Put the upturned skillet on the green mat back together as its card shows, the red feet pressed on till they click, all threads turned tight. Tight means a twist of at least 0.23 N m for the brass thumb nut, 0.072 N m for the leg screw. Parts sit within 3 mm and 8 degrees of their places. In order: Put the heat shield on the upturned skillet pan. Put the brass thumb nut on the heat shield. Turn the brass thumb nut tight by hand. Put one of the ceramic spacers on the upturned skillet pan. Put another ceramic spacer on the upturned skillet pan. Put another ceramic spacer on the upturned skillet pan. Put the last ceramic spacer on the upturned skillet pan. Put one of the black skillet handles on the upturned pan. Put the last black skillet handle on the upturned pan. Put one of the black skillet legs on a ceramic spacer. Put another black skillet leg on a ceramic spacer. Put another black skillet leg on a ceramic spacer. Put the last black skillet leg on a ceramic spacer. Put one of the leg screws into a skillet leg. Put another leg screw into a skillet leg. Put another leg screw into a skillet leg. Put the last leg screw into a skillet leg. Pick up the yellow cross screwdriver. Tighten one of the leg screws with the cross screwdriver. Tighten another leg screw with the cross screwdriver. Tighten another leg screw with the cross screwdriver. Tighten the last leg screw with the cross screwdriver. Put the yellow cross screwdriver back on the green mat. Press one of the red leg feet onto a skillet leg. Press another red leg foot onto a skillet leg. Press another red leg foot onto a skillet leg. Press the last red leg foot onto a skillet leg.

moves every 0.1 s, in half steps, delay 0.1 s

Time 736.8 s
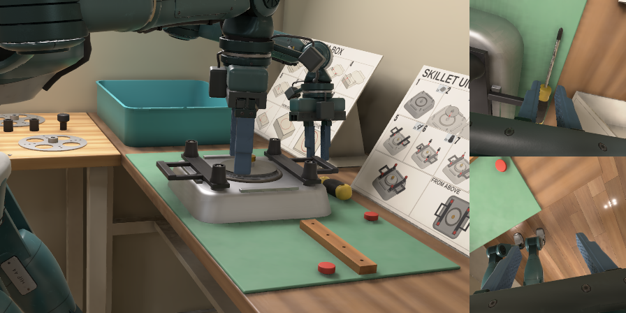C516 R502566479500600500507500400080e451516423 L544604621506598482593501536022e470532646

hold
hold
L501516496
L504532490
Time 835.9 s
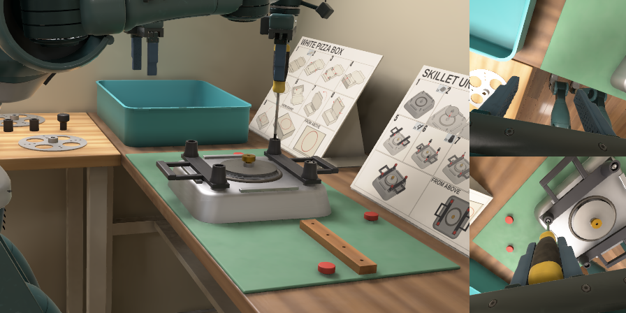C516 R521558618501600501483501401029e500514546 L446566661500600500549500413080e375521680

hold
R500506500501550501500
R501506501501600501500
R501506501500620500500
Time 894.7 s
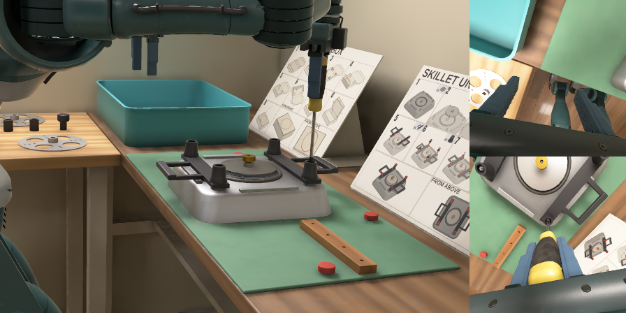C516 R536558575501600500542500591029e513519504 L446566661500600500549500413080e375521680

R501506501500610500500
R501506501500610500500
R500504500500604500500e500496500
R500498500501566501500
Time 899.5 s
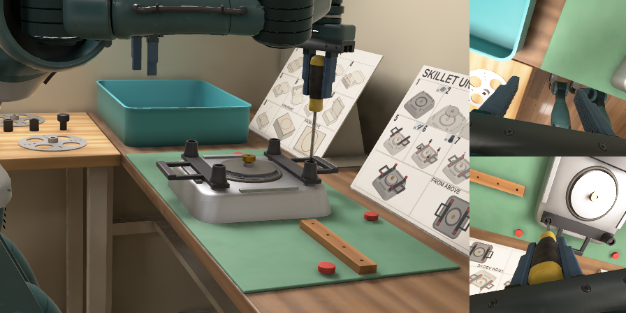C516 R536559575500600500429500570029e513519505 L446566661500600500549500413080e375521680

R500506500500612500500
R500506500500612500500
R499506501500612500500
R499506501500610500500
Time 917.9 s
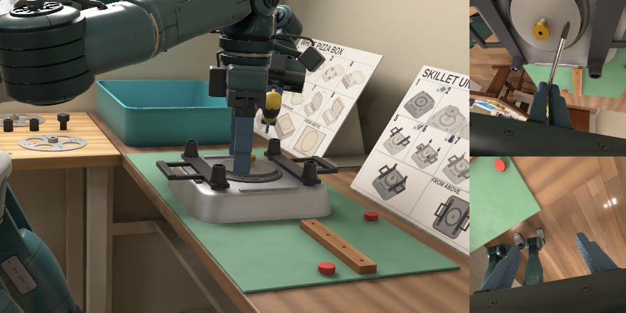C516 R502566479500600500507500400080e452527424 L517577585490581442599510497005e461528658

L578538592537470499500e520478478
L577538591537470499500
L577536591537470496500
L569538584530474495500
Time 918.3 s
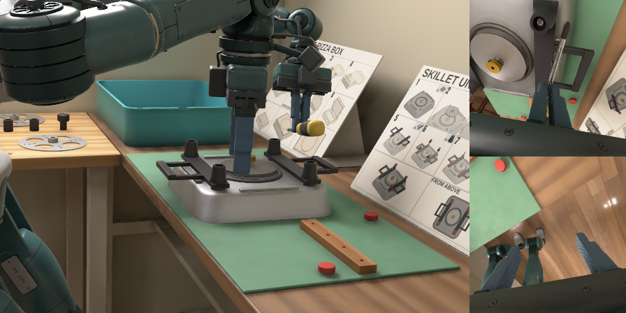C516 R502566479500600500507500400080e452527424 L534585605499594466597509521005e466524653

L563538576521480495500
L541536549511488497500
L522532523506496497500
L509520508
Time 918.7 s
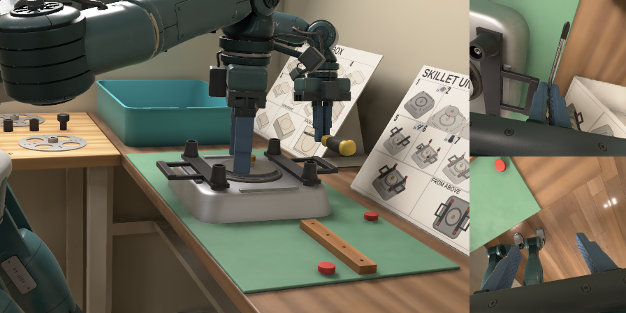C516 R502566479500600500507500400080e452527424 L546593620505598481593502536005e471526645

hold
hold
hold
L501514496501500501500
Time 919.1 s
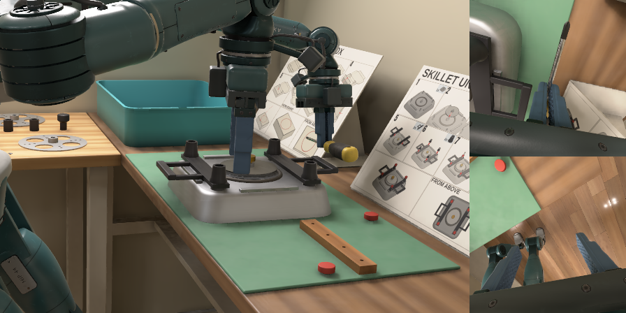C516 R502566479500600500507500400080e452527424 L547596621506598482593501536005e472527644

L504532490504500501500
L502556489504500501500
L504568493504500501500
L503558497
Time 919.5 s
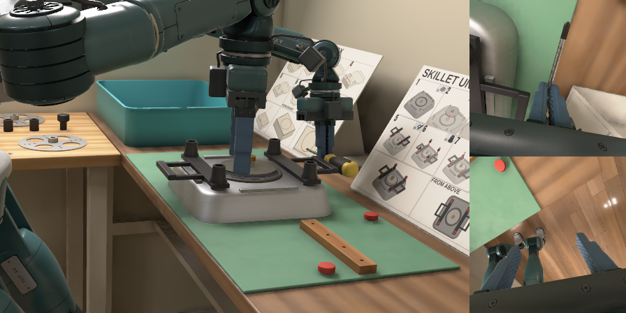C516 R502566479500600500507500400080e452527424 L548604619505599485593501536005e473531641

L500538497
L491522497
L486514495
L488510495
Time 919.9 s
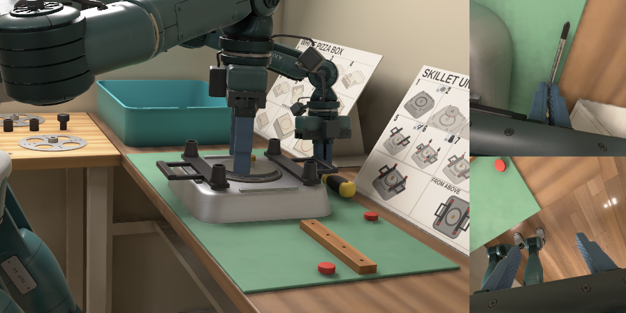C516 R502566479500600500507500400080e452527424 L547612619505599486593501536005e474536638

L494510497
L497508500
L500506500500500500517
hold
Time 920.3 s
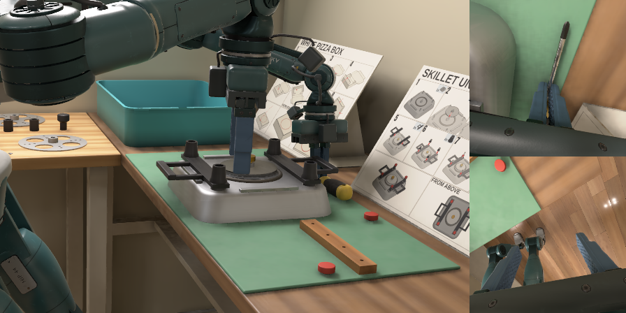C516 R502566479500600500507500400080e452527424 L546614618505599485593501536005e473536640

hold
hold
hold
hold
L499478504
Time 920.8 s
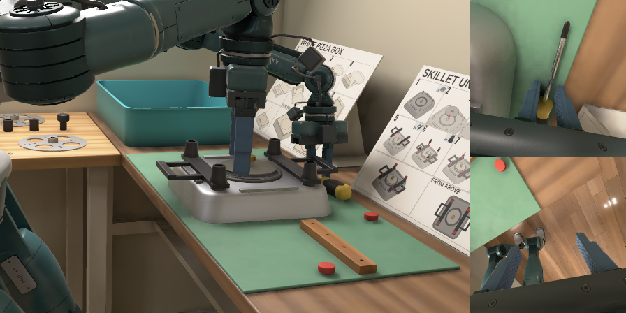C516 R502566479500600500507500400080e452527424 L545614618504599486593501536022e473537639

L495454512
L480440539504504501500
L461442568510508504520
L447458592514510505500
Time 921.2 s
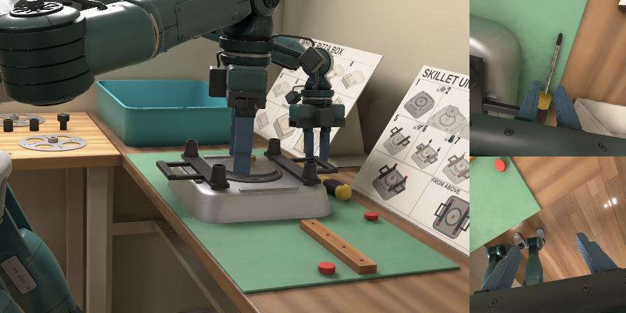C516 R502566479500600500507500400080e452527424 L543605624504599488594500534022e471532645

L440478600516510507500
L441494598514510505500
L451504585512508505500
L468514555
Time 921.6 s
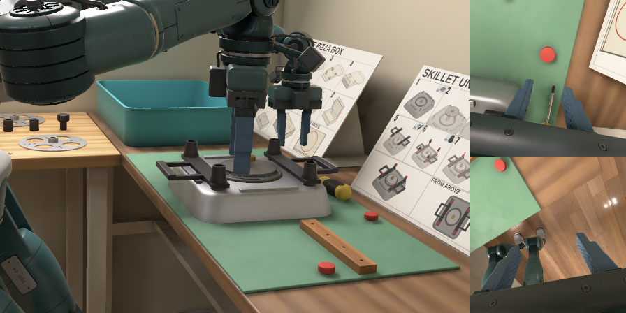C516 R502566479500600500507500400080e452527424 L531600645500600499596500527042e461526658

L485520525503502503500e490502507
L495516509e497498500
hold
hold
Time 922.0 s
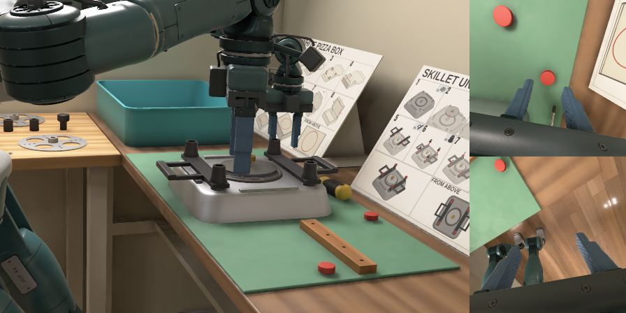C516 R502566479500600500507500400080e452527424 L527603650499600501597501526042e458526662

hold
L501516499
L501534499
L500542500
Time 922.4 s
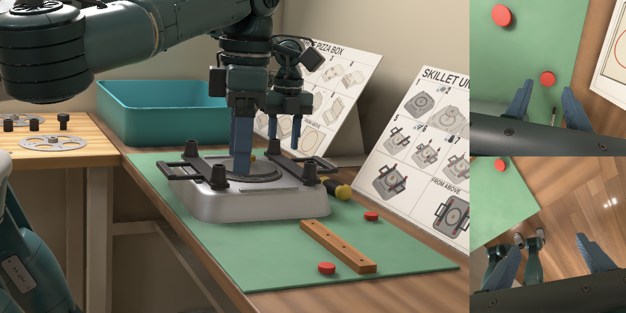C516 R502566479500600500507500400080e452527424 L527606650498600501597501526042e458527661

L499540501
L500530500
L500520500
hold
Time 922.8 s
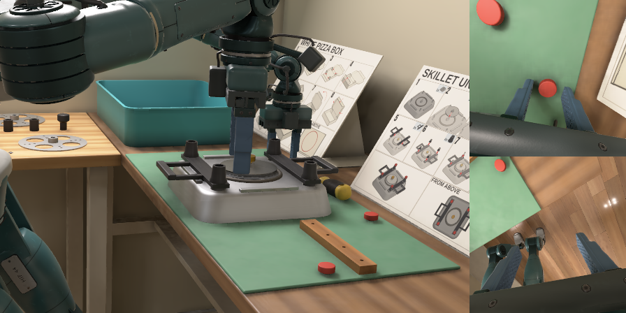C516 R502566479500600500507500400080e452527424 L527613650498600501597501526042e459531660

L500502500
hold
L500500500500500500460
L500500500500500500460
L500500500500500500461
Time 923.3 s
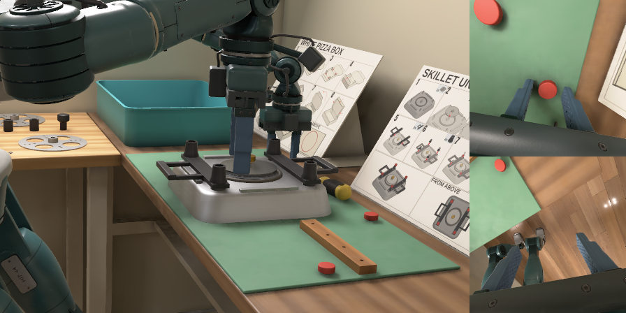C516 R502566479500600500507500400080e452527424 L527614650498600501597501526039e459531659

hold
hold
hold
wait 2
L498476493
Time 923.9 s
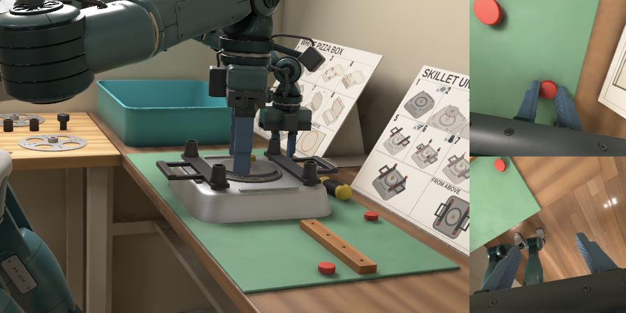C516 R502566479500600500507500400080e452527424 L527614650498600501597501526024e459531659

L495448482500504500500
L491424456500516500500
L486410430500528500500
L483406413500534500500
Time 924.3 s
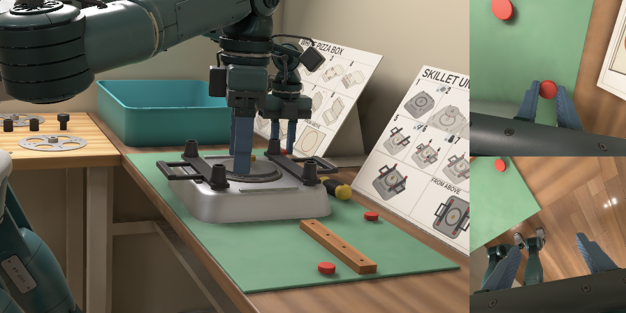C516 R502566479500600500507500400080e452527424 L526604645499600501598501521024e458526662

L481410409499536501500
L480420410499534501500e511458488
L483436419500528500500e515464484
L488466440501518501500
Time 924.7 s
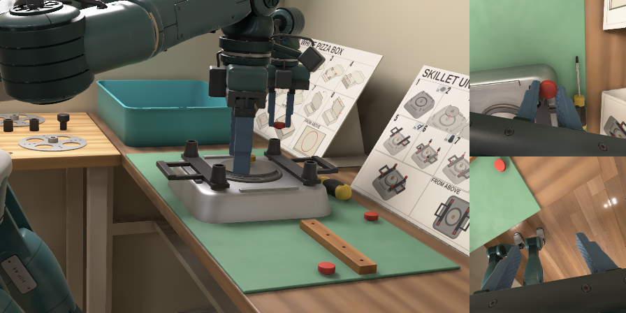C516 R502566479500600500507500400080e452527424 L523585627500600501600500496024e458518661

L495494465
L497508486499502501500
hold
hold
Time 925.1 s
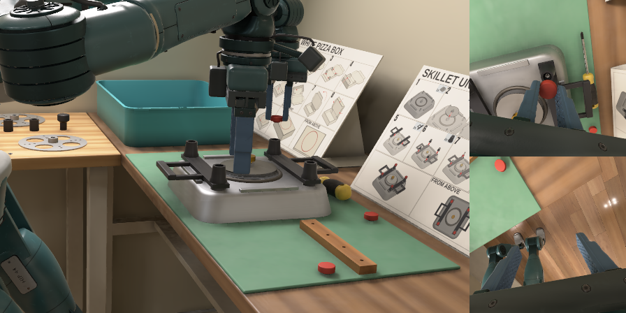C516 R502566479500600500507500400080e452528424 L521581618499600501599501487024e460516659

hold
L500516500
L499532501
L499540501
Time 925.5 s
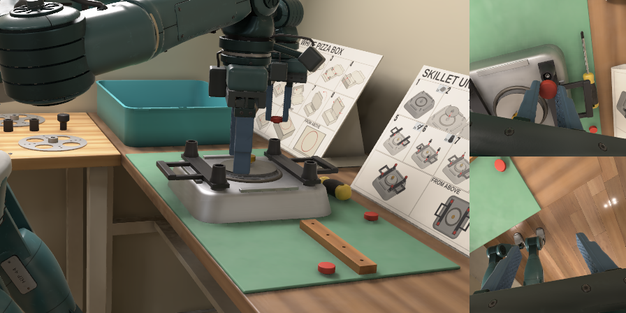C516 R502566479500600500507500400080e452527424 L521582618499600501599501487024e460516659

L500540500
L500534500
L500528500
L501518499
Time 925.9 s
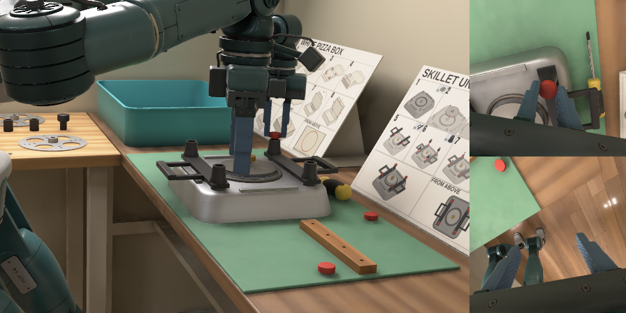C516 R502566479500600500507500400080e452528424 L521591618499600501599501487024e461520659

L501520499
hold
hold
L501512499
L501504499
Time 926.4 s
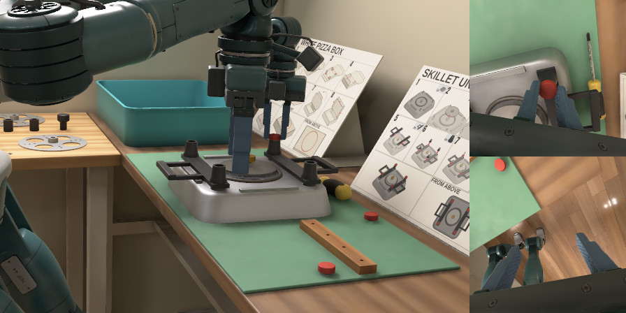C516 R501566479500600500507500400080e452527424 L521591618499600501599501487024e461520658

L501498499
L501496499
L501494499
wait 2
L501498499
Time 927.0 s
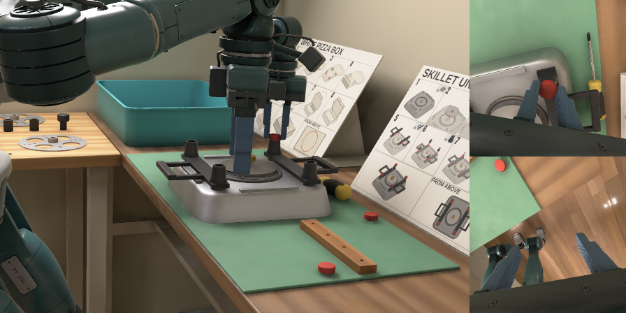C516 R502566479500600500507500400080e452528424 L521591618499600501599501487024e461520658

L501500499499500499511
hold
hold
hold
L499498501
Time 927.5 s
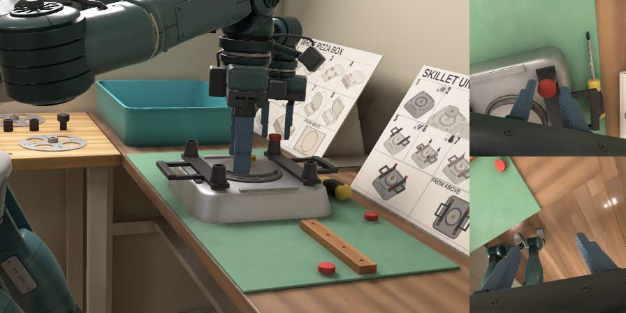C516 R502566479500600500507500400080e452527424 L521591618499600500599501487035e461520659

L496482504
L492466514500498500507
L480462547500492500500
L467468582501484501500
